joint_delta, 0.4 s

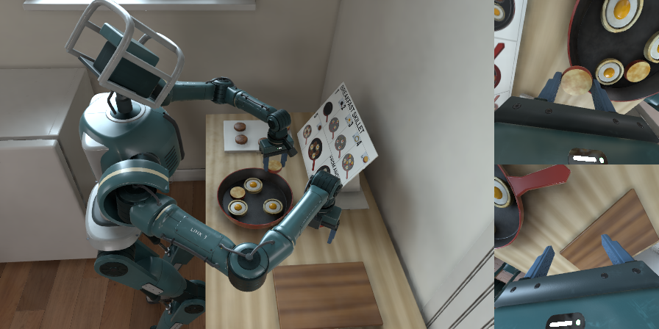R joints 83 44 -80 88 -95 94 -11, 520 -238 143, 1 1 -100, 81 -58 0, 90. L joints 68 27 -71 92 70 -99 -19, 482 105 87, 1 1 -100, -98 -18 -1, 56. Torso joints 380. Base. Camera 190 -853 1068, 14 70 -70, 99 -16 3

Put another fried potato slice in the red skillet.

R499500500500499498500500 L470415479485462505703498 T501 B500500500
